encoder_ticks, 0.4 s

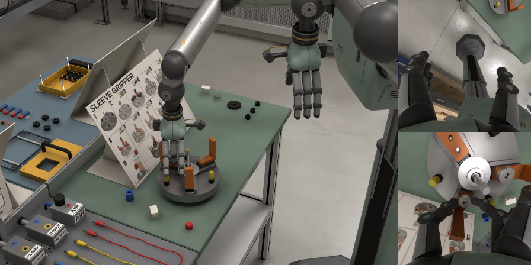R joints 91 16 -118 74 -61 10 67, 598 -104 101, 0 4 -100, 11 99 4, 24, tips 0 -22 144, 23 101 131, 0 20 145, -23 97 134. L joints 134 38 -87 140 -80 45 -73, 311 130 439, 0 0 -100, 0 -100 0, 126, tips 0 76 145, 23 -74 147, 0 -74 147, -23 -74 147. Torso joints 873. Base. Camera 697 1176 1119, -11 -80 -59, -99 14 -1
3088,2227,704,2891,1353,2157,2807,24,0,-22,144,23,101,131,0,20,145,-23,97,134,3568,2485,1058,3644,1134,2555,1216,126,0,76,145,23,-74,147,0,-74,147,-23,-74,147,873,0,0,2048

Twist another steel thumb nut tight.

3056,2243,767,2886,1310,2110,3025,5,0,-12,142,23,97,134,0,6,142,-23,98,133,3568,2485,1058,3644,1134,2555,1216,126,0,76,145,23,-74,147,0,-74,147,-23,-74,147,872,0,0,2048
